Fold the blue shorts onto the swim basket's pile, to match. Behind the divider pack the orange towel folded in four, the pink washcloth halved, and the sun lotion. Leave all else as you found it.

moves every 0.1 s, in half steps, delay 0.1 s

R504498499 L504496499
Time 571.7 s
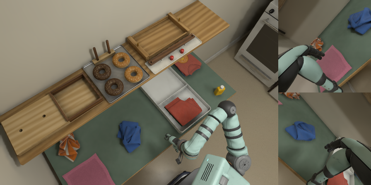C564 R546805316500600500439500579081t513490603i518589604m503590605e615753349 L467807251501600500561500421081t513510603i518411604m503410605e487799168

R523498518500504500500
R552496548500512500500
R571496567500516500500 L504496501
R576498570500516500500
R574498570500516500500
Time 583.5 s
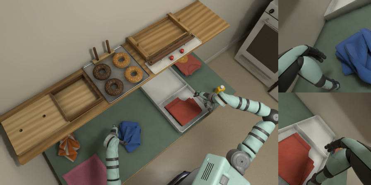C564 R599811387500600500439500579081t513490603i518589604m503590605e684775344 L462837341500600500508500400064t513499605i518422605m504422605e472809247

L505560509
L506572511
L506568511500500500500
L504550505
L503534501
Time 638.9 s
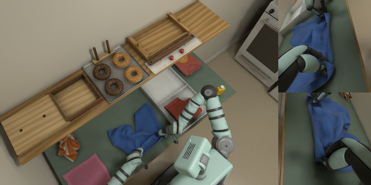C564 R541860343517599497403517518000t512544600i519548606m504532599e602771381 L500860310495599484471483406000t510450600i520451605m504470600e451812236

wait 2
Lt508476483
Lt506484490i497519491m500497501
Lt504508501i498503497m499485504
Lt502529504i498489499m499474505
Lt502534505i498486500m500470507
Lt502539505i497486500m499474506
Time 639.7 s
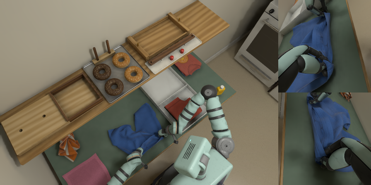C564 R541860343517599497403517518000t512544600i519548606m504532599e602771381 L500860310495599484471483406000t511450599i520448605m504467599e451812236

Lt500533500i498490500m500483503
Lt501515499m500491500
Lt500501500m500493501
Lt499494501m500494501
Lt499493501i500500501
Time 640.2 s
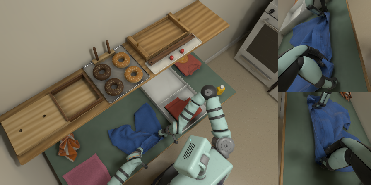C564 R541860343517599497403517518000t512544600i519548606m504532599e602771381 L500860310495599484471483406042t513490604i517433605m504438605e451812236

Li500502501
hold
Li500504500
L500496500t500501500i500502500m500497500
L497486499503500501500
L494472496504500501500t500503500m500496500
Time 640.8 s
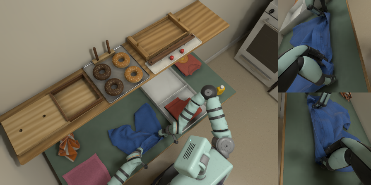C564 R541860343517599497403517518000t512544600i519548606m504532599e602771381 L499860310495599484471483406037t513485605i517435606m504435605e451811235

L494466494504500499500i500499499m500496500
L494464496506500498500
L492464496506502498500t500503500i501497500
L492464496506502498500m500501500
L482466491506500498500t500505500i500496500m500499500
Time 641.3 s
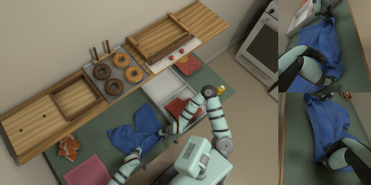C564 R541860343517599497403517518000t512544600i519548606m504532599e602771381 L497852309496599488470488405042t512487604i517434605m503431605e451806231

L468466485508500497500t500502500i500498500m500501500
L460468482509500497500t500505500i500495500m500496500
L460468480509500497500t500501500i500499500m500499500
L460468480508500497500t500506500i500494500m500494500
L460468480508500497500m500495500
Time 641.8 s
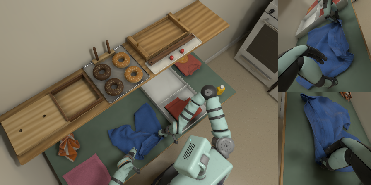C564 R541860342517599497403517518000t512544600i519548606m504532599e602771381 L488844306498600496470496405051t512492605i518429605m503429605e455795217

L473478488
hold
L500496500
L502496499
hold
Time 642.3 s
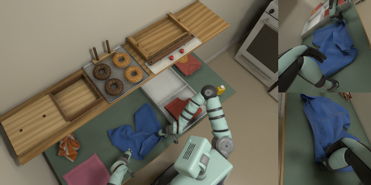C564 R541860343517599497403517518000t512544600i519548606m504532599e602771381 L482839303500600500470500405060t512496605i518424605m503424605e459787211

Lt501500500i500501500m500501500
L513502502500510500500
L526510508500524500500t500499500m500502500
L532514513500530500500t500495500i500503500
L532514513500532500500t500499500i500501500
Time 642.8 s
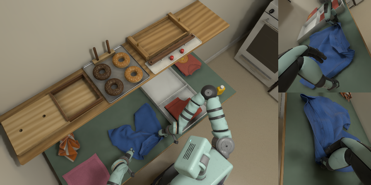C564 R541860343517599497403517518000t512544600i519548606m504532599e602771381 L486842305500600500456500410057t513495605i518426605m503426605e456793215

L531514511500532500500t500493500i500505500m500503500
L531514511500532500500t500499500i500501500m500501500
L532514513500530500500t500495500i500504500m500502500
L532514513500530500500t500501500i500501500m500502500
L531512511500532500500
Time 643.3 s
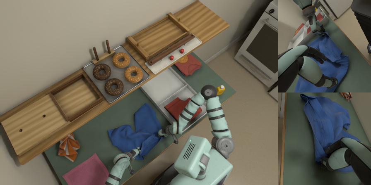C564 R541860343517599497403517518000t512544600i519548606m504532599e602771381 L494846308500600500433500425050t513491605i518429605m503428605e453802223

L531514511500530500500t500501500
L524518509500520500500
L512524504
L506526500
L506528498
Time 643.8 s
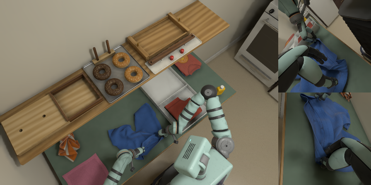C564 R541860343517599497403517518000t512544600i519548606m504532599e602771381 L499853311500600500421500439050t513492605i518430605m503429605e452812232

L506528500
L506526500
L504516501
hold
hold
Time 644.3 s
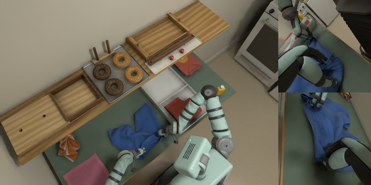C564 R541860343517599497403517518000t512544600i519548606m504532599e602771381 L500859311500600500421500439050t513492605i518430605m503429605e452816232

Lt500499500i500502500m500502500
Lt500493500i500507500m500507500
Lt500488500i500512500m500512500
Lt500488500i500512500m500512500
Lt500489500i500511500m500512500
Lt500496500i500506500m500505500
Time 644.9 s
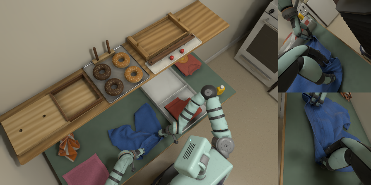C564 R541860343517599497403517518000t512544600i519548606m504532599e602771381 L500859311500600500421500439025t513480605i518443605m503443605e452816232

Lt500496500i500504500m500504500
Lt500498499
Lt501487496i500509497m500505498
Lt500498500i500501500m500501500
Lt501492498i500506498m500503499
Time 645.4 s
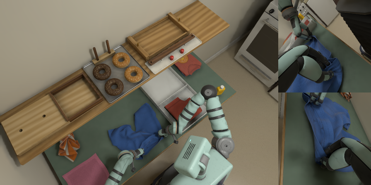C564 R541860343517599497403517518000t512544600i519548606m504532599e602771381 L500859311500600500421500439008t513470603i518451604m504448604e452816232

Lt499505502i500497502m500500501
Lt499499501i500502501m500504500
Li500502501m500504500
Lt500496500i500506500m500505500
Lt500495500i500506500m500505500
Lt500495500i500506500m500505500
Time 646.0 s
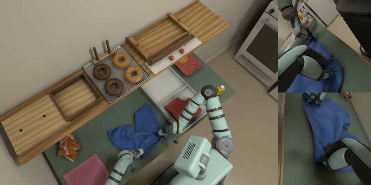C564 R541860343517599497403517518000t512544600i519548606m504532599e602771381 L500859311500600500421500439004t513470604i518454606m504453605e452816232

Lt500496500i500506499m500505500
Lt500495500i500507498m500505500
Lt500494500m500505500
Lt501492498i499506498m500502499
Lt503477490i497516493m501508496
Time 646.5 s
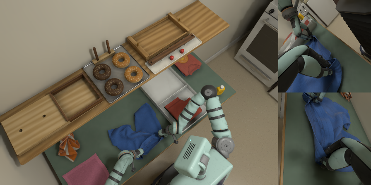C564 R541860343517599497403517518000t512544600i519548606m504532599e602771381 L500859311500600500421500439000t512469606i519458605m503458606e452816232

Lt505464480i496524486m501513492
Lt506459475i495527483m501515491
hold
hold
Lm501513492
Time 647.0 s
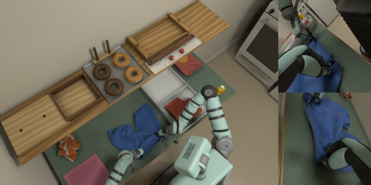C564 R541860343517599497403517518000t512544600i519548606m504532599e602771381 L500859311500600500421500439000t510465605i518461604m504460605e452816232

hold
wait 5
R501484502 L492484494502496499500
R499470504501498502500 L481472487502492499500
R501464502 L478468484500490500500
R501464502501500502500 L477468487500488500500
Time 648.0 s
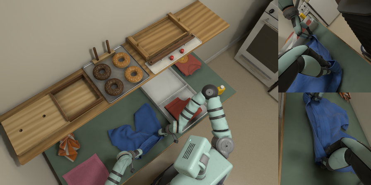C564 R541857343516599497403516517000t512544600i519548606m504532599e605767380 L497855309500600500423500436000t510465605i518461604m503460605e452811227

R499464504 L477468489500488500500
R499464504501500502500 L477468487500490500500
R499464504 L477468487500490500500i495524484
R499462504501500502500 L479466488500488500500
R501452502501502504500t506524484 L487454492500488500500
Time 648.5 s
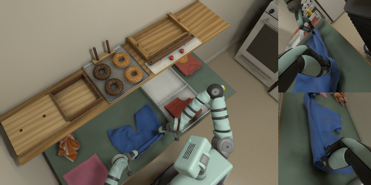C564 R540847345515599498403515518000t512544600i519548606m504532599e609761378 L490847306501600501431501428000t510465605i518461604m503459606e454802220

R503442501503504508500 L495440497502486499500
R505436503503504508500 L499434498502486499500
R507434502502504506500 L501432497502486499500
R504434501502504506500 L500434500502486499500
R503436501503504508500e534474480 L500434500502486499500
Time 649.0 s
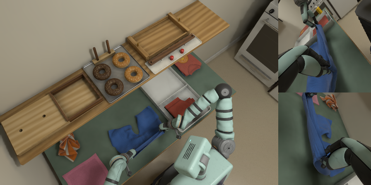C564 R540831345508600499403508521000t512544600i520548607m504532599e619753373 L489831306501600502441502420000t510464604i518461604m503458606e456792217

R503436501503504508500 L499434498504486499500
R504434501502504506500 L499434498504486499500
R504434501502504506500 L499434498501486497500
R504434501503504508500 L499434498501486497500
R506438500503504508500 L503438497504488499500
